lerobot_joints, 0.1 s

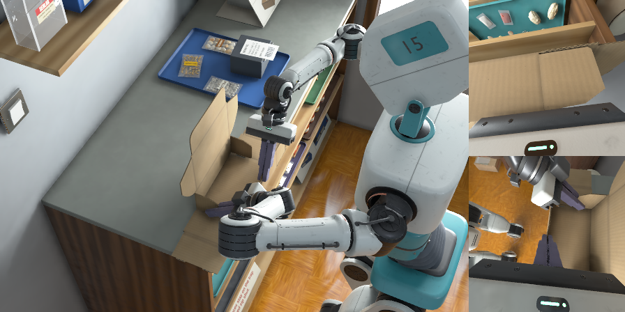R joints 82 26 -85 101 -83 68 -20, 415 42 916, -8 47 -88, 100 4 -7, 2. L joints 104 37 -137 130 -162 72 -57, 505 185 869, 78 3 -63, -4 100 0, 2. Torso joints 341. Base. Camera -15 1031 2309, 30 -56 -77, -89 -46 -1
{"right_j1.pos": 82.5, "right_j2.pos": 26.4, "right_j3.pos": -84.9, "right_j4.pos": 100.7, "right_j5.pos": -83.2, "right_j6.pos": 67.5, "right_j7.pos": -19.9, "right_grip.pos": 2, "left_j1.pos": 104.0, "left_j2.pos": 37.2, "left_j3.pos": -136.7, "left_j4.pos": 129.8, "left_j5.pos": -161.6, "left_j6.pos": 72.1, "left_j7.pos": -57.4, "left_grip.pos": 2, "t1.pos": 341.4, "forward.pos": 0.0, "left.pos": 0.0, "turn_left.pos": 0.0}

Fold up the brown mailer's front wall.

{"right_j1.pos": 82.3, "right_j2.pos": 27.0, "right_j3.pos": -84.9, "right_j4.pos": 101.0, "right_j5.pos": -83.4, "right_j6.pos": 67.3, "right_j7.pos": -19.7, "right_grip.pos": 14, "left_j1.pos": 105.6, "left_j2.pos": 32.9, "left_j3.pos": -141.5, "left_j4.pos": 129.2, "left_j5.pos": -163.1, "left_j6.pos": 71.9, "left_j7.pos": -51.3, "left_grip.pos": 0, "t1.pos": 340.8, "forward.pos": 0.1, "left.pos": -0.1, "turn_left.pos": 0.0}
